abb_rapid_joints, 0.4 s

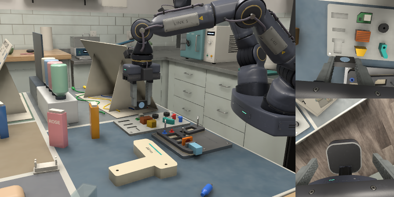R joints -29 27 6 80 -19 85 38, 444 -43 1102, 0 0 -100, 0 -100 0, 110. L joints 8 49 8 54 -26 77 -62, 622 292 951, 1 0 -100, -91 -42 -1, 39. Torso joints 494. Base. Camera 652 1169 1195, -6 -96 -26, -100 5 2
T_ROB_R: MoveAbsJ [-28.6,27.4,6.1,79.7,-19.3,85.1,38.0], vmax, fine, tool0;
T_ROB_R: g_MoveTo 110.0;
T_ROB_L: MoveAbsJ [7.6,48.9,7.5,54.1,-26.3,77.0,-61.8], vmax, fine, tool0;
T_ROB_L: g_MoveTo 38.9;
Set_torso [494.5];
Set_base [0.0,0.0,0.0];

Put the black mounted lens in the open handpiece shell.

T_ROB_R: MoveAbsJ [-28.6,27.4,6.1,79.7,-19.4,85.1,38.0], vmax, fine, tool0;
T_ROB_L: MoveAbsJ [19.7,36.1,7.2,70.3,-25.0,70.3,-71.3], vmax, fine, tool0;
T_ROB_L: g_MoveTo 29.3;
Set_base [0.0,-0.1,0.0];
